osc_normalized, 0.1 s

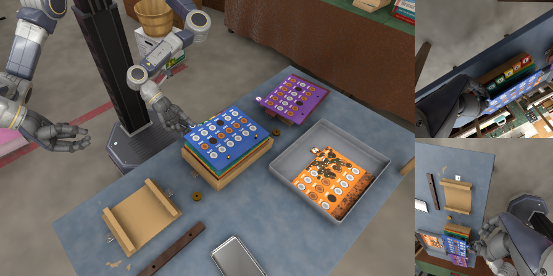R 536 -353 213, 48 85 -20, -10 -18 -98, 19, tips 15 30 124, 24 64 125, 6 64 125, -10 40 66, -22 40 59. L 606 -61 93, 98 17 9, -9 -1 100, 0, tips 15 -42 123, 24 -56 125, 7 -56 124, -10 -43 56, -22 -42 51. Base. Camera 1064 -380 727, -47 40 -79, 66 75 -2

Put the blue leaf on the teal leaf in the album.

[0.000, 0.000, 0.000, 0.000, 0.000, 0.000, 0.60, 0.000, 0.000, 0.000, 0.000, 0.000, 0.000, 0.000, 0.000, 0.000, 0.000, 0.000, 0.000, 0.000, 0.000, 0.000, 0.000, 0.000, -0.006, -0.002, 0.005, 0.017, 1.00, 0.000, 0.000, 0.000, 0.000, 0.000, 0.000, 0.000, 0.000, 0.000, 0.000, 0.000, 0.000, 0.000, 0.000, 0.000, 0.000, 0.000, 0.000]
